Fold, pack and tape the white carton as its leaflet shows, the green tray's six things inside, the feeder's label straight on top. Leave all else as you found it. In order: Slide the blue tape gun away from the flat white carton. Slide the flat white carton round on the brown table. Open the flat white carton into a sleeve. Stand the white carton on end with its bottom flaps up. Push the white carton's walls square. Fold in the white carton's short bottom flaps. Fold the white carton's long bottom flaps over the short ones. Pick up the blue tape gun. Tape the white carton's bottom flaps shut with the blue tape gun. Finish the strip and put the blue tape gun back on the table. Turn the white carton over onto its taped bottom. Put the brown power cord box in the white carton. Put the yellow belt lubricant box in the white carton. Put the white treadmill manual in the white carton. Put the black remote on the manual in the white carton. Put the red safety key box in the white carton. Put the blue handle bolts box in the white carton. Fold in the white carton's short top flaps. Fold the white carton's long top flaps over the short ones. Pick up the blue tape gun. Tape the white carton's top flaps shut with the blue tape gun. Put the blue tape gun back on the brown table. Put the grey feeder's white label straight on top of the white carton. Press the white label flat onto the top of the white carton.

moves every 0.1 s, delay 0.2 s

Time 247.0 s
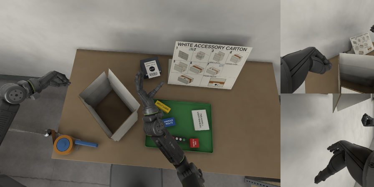C571 R511661323542460582413507548081t512490603i518588605m503590605r489590602l477588586e556708224 L419674323557582500476516404000t512463604i518458605m503460605r489457603l476456592e367652230

R480515492463491552500e500490529 L513507507510505521500t500497499
R474509486461491550500e501487535 L512510506510505520500
R468503479460491548500e501483540 L512512505509505518500m500501500
R464498472457491546500e501479544 L510514504508504516500
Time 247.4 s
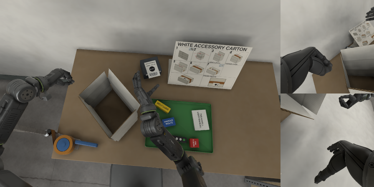C571 R506668323540518590414473544081t512490603i518588605m503590605r489590602l477588586e555706231 L423676326536593507466520408000t512466604i518459605m503459605r489457603l476456592e368652234

R461496466456491544500e506474547 L509516503507503513500
R460495461457490539500e535450562 L507516503505502511500
R464497459459492534500e546440561 L506515502504502509500
R472507461462493527500e543448545 L506513502503502508500
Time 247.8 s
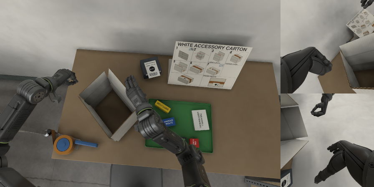C571 R493670314508569572429454553081t512490603i518588605m503590605r489590602l477588586e556700244 L425681328520597514459521411000t512466604i518459605m503459605r489457603l476456592e370654237

R478523466467494522500e535466520 L505512501503502506500
R483535473474495517500e528484502 L504511500502501505500
R490540483e522498490 L502511499502501503500
R496535491e515505486 L502510499501500503500
